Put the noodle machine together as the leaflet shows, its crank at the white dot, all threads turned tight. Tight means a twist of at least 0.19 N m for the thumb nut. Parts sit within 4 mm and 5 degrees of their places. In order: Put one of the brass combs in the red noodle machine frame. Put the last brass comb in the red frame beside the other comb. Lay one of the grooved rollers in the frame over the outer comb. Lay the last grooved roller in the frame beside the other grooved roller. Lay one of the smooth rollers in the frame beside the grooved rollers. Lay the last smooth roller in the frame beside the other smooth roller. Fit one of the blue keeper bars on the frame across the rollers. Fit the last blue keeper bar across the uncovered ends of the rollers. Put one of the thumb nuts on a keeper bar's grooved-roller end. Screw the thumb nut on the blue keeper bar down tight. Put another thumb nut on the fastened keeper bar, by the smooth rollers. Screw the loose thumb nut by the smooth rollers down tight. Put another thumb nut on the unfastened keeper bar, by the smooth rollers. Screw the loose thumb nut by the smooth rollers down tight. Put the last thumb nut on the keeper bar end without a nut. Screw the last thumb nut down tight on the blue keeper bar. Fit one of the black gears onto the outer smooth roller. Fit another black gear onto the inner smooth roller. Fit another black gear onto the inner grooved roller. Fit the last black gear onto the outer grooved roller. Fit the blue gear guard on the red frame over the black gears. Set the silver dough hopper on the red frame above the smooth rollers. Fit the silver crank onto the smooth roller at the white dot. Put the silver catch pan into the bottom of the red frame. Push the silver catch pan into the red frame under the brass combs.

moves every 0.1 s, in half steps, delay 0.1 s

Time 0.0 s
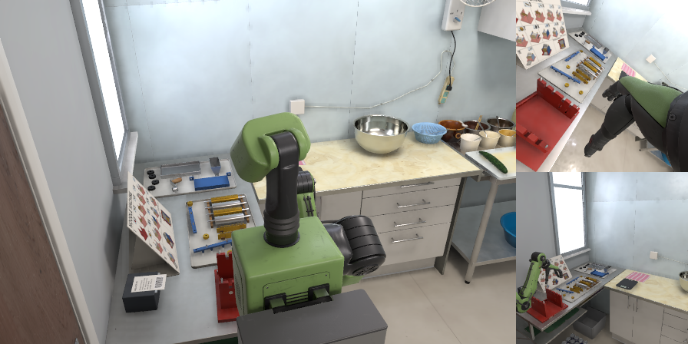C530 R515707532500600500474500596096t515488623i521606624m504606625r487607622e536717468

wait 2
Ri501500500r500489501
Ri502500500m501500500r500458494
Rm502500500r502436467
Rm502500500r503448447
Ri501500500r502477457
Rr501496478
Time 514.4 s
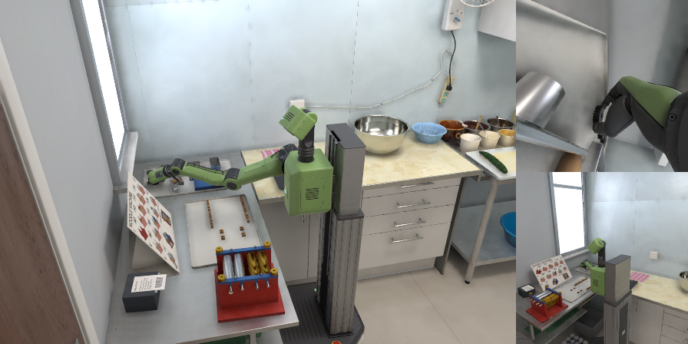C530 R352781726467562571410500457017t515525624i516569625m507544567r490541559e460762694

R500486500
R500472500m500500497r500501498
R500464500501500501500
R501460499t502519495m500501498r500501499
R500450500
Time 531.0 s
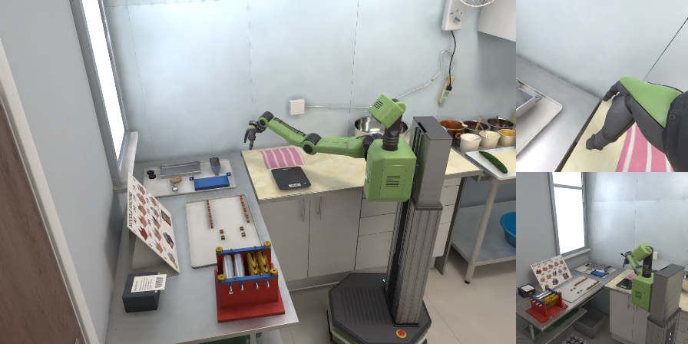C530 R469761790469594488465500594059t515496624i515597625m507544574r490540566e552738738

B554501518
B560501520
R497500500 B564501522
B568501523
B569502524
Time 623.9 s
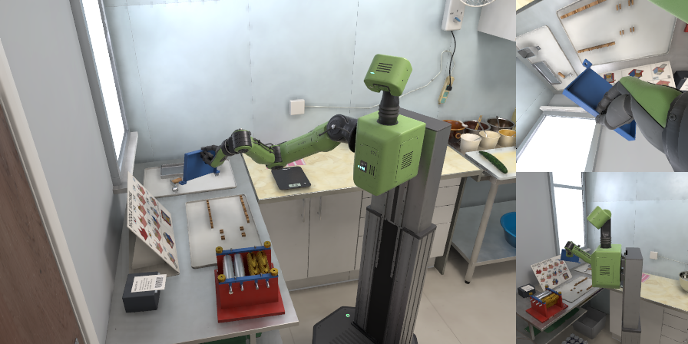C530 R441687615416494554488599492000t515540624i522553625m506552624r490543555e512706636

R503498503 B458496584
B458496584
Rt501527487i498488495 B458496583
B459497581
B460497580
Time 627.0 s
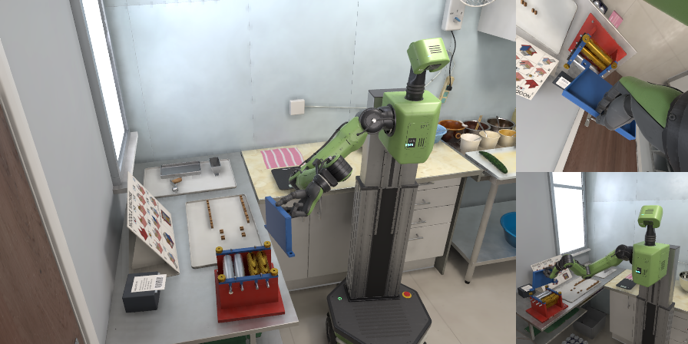C530 R512688522406495467500599485000t514540624i522553625m505552624r490543555e537706592

R520562506503504489500
R525578509506504486500
R526590514508506485500
R525596518510506485500
R522598523512506486500
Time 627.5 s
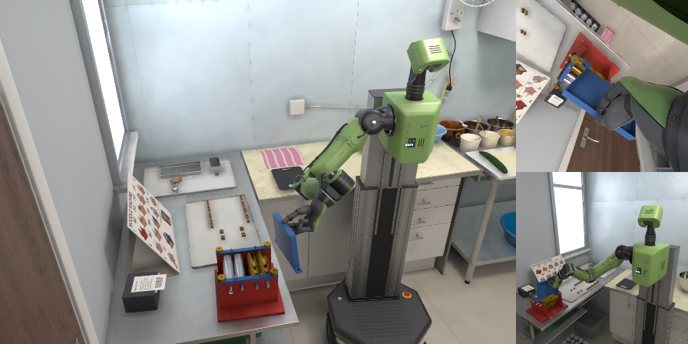C530 R518711525405509471511599491000t514540624i522553625m505552624r490543555e542715596

R519598526513506488500
R515598527513506488500
R513598526513506488500
R505592523512508489500
R499582517509506492500
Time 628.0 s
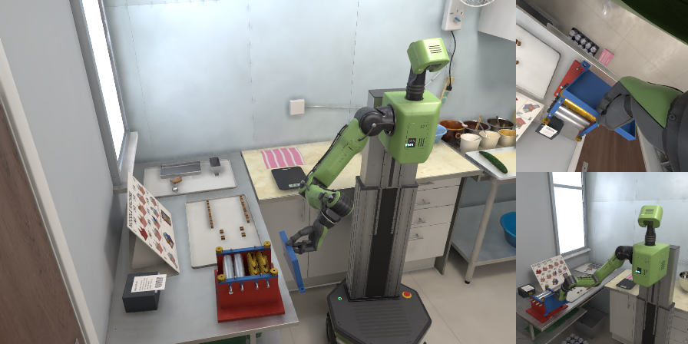C530 R520738532405522479522598502000t514540624i522553625m505552624r490543555e548724605

R491564508506504495500
R486542502
R490520498
hold
Rt499526488
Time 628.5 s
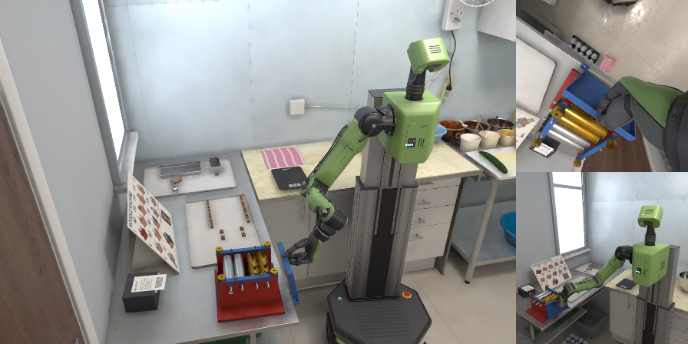C530 R518748534405524482524597504000t514540624i522553625m505552624r490543555e549725607

hold
hold
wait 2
R501498499
hold
R503498500
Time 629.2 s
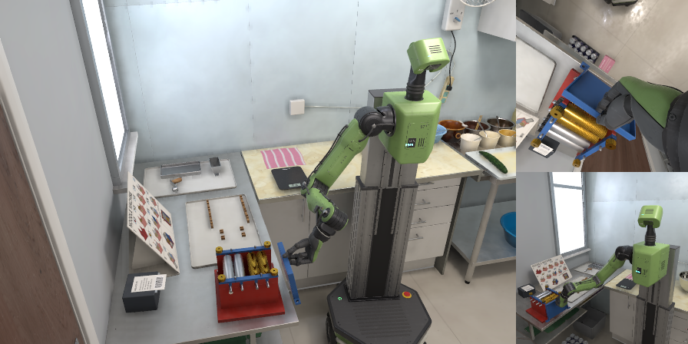C530 R518748533405525481524597504000t513540624i522553625m505552624r490543555e549725607

hold
hold
R492512500t499521491i499491497m500487493
R482522498t498517493i500493497m500489494
R486516500t498515494i500494497m500490494
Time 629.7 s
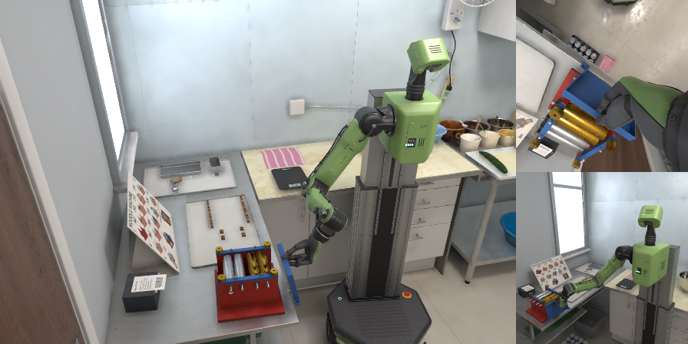C530 R516751533405524482524597504000t513540624i523553625m504552625r490543555e549726607

Rt498513495i499494497m501491494
R501498501500500500500t498511496i499496498m501491495
Rt499510497
R500500500t499509497
R494508500500498500500t500509497i499496499
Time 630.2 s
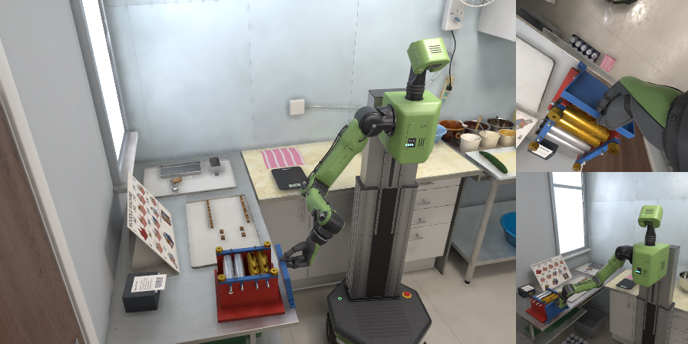C530 R515752533405524482524597504000t512540624i524553625m507553625r490543555e549725607

R489516502500494503500
R484518504500494503500t500508497
R486514502500496503500
R493506501501496501500t500508497
hold
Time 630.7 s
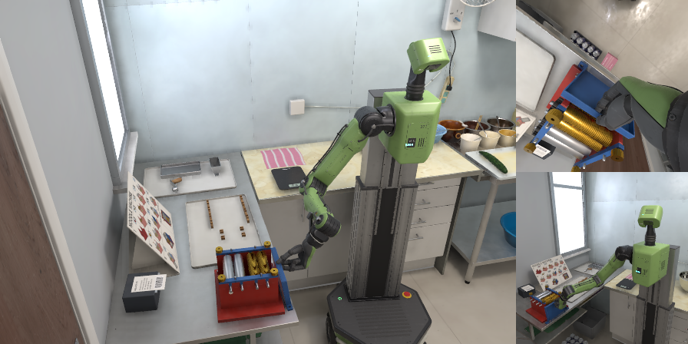C530 R512755533405522478522597506000t513539624i524553625m507553625r490543555e548725610

R500500500500500500500t501509497
R500500500
hold
Rt501508497m499493496
Rt500504499i499499499m499497498
Rt500499500i500501500m500501500
Rt500498500i500502500m500502500
Rt500497500i500503500m500503500
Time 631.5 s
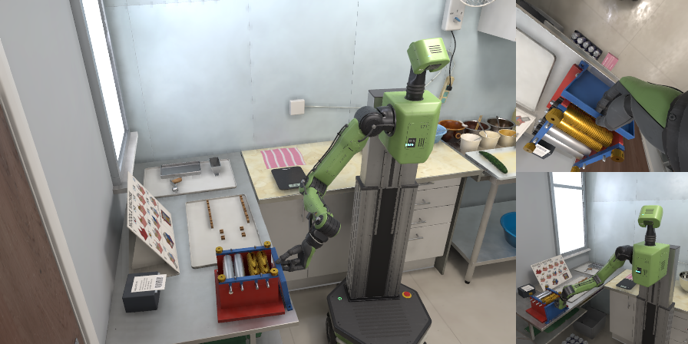C530 R512755533405522478522597506002t513538624i524555625m507554625r490543555e548725610

Rt500496500i500504500m500504500
Rt501496500i500505500m500505500r500499503
Rt501498500r500498506
Rt501499500r500497507
R510498502500498500500t501500500m499501500r500498506
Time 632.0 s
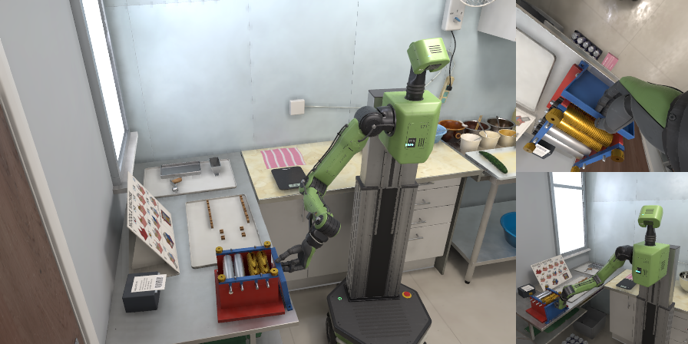C530 R512755533405522478522597506011t514534624i524560625m507560625r490541561e548725610

R521496505499496499500r500500505
R525494507499494499500
R525494507499494499500
R518496505r500500501
hold
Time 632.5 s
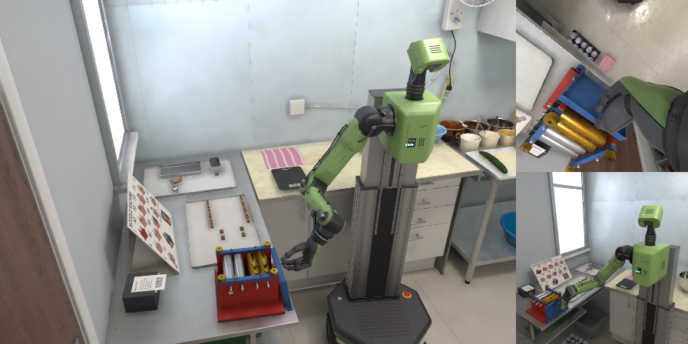C530 R518754535406523474523597506012t515534624i524560625m506560625r490541566e549726612

hold
hold
hold
R503478497
R506458495500500503500
R504454496498500504500
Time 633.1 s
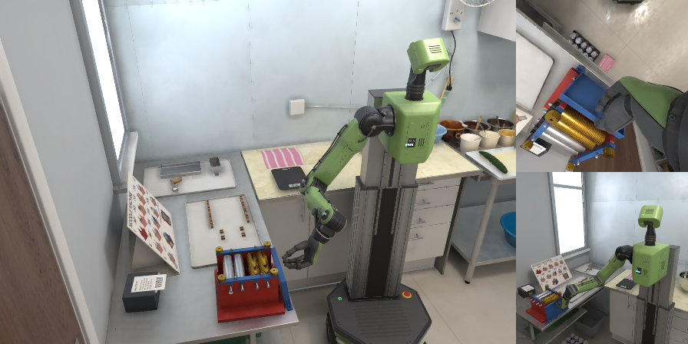C530 R518750534406522474522597506012t515534624i524560625m506560625r490540566e548726611

R500460500500502506500
R497474500
hold
hold
R500500500500500500500
hold
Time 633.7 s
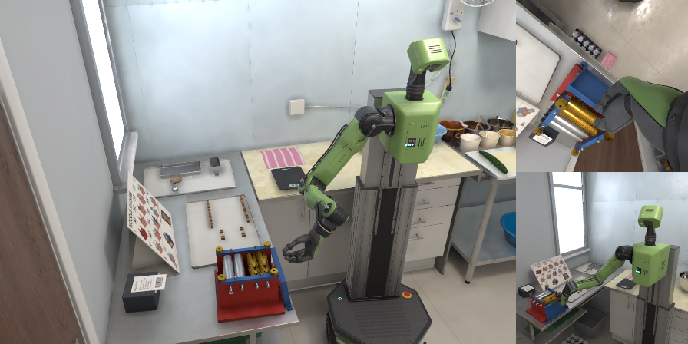C530 R518744534406520474520598505012t515534624i524560625m506560625r490540566e547724609

hold
hold
R501502501
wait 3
Rt500498501i500503501
Rt500489502i499514503m499494496
Rt500473503i498529503m499482476
Rt500462499i495537499m500485461
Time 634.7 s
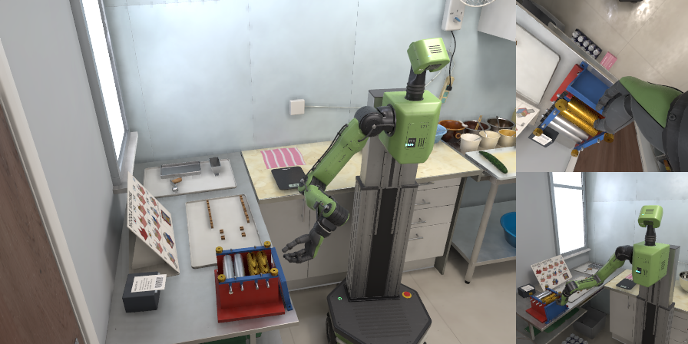C530 R518745534406520474520598505026t515523627i523575628m505552618r490540566e547724610

Rt500465497i495531496m501493460
Ri494518496m501499476
Ri495507497m500499490
Rm500500495
hold
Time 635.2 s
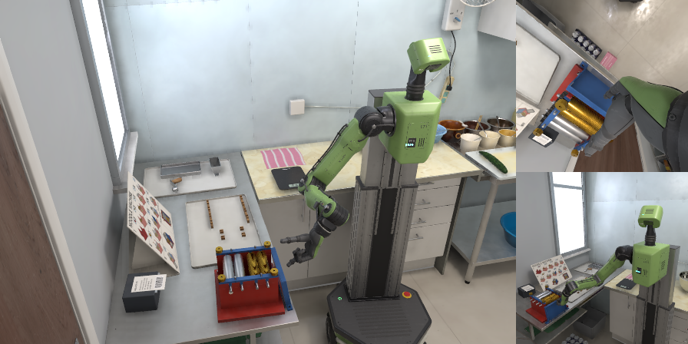C530 R518745534406520474520598505069t515488623i515602625m506543576r490540566e547724610

R503500497494506497500t501507501i500493500
R511504495485516492500t501511501i500489500
R523508489471528486500t500515501i500489500
R533510483460540480500t500513500i500489500
R538510479454548477500t500512500i500487500
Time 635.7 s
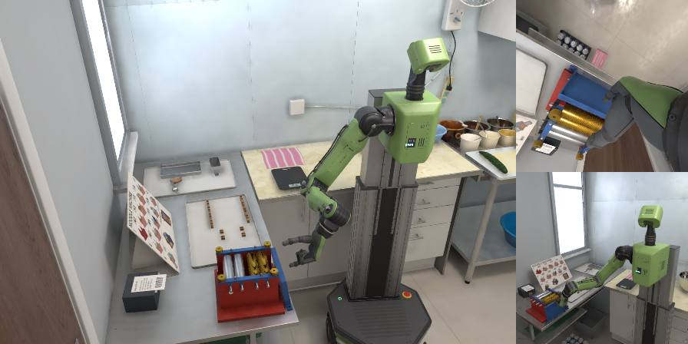C530 R522746532404526489528594481049t515503624i515589625m506544575r490540566e550726607

R542512477451552474500t500513500i500487500
R542512477453554473500t500513500i500488500
R542514477454554472500t500511500i500488500
R543514476456556473500t500509500i500495500
R543512476457558472500t500508500i500495500
